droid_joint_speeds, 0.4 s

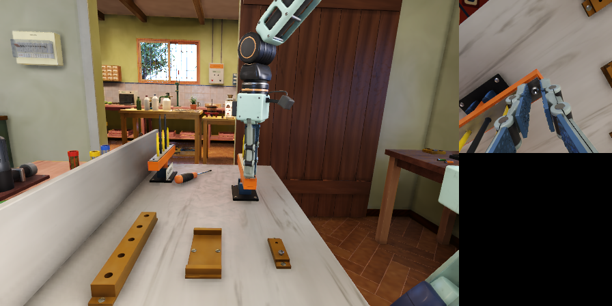R joints 3 33 -24 103 17 48 154, 488 -178 120, 0 0 -100, 16 99 0, 16. Torso joints 346. Base. Camera 457 424 293, 14 -97 -22, -99 -15 3

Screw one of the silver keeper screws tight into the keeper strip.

[0.28, -0.05, 0.37, -0.01, -0.28, -0.02, -1.46, 0.88, 0.000, 0.000, 0.000, 0.000]
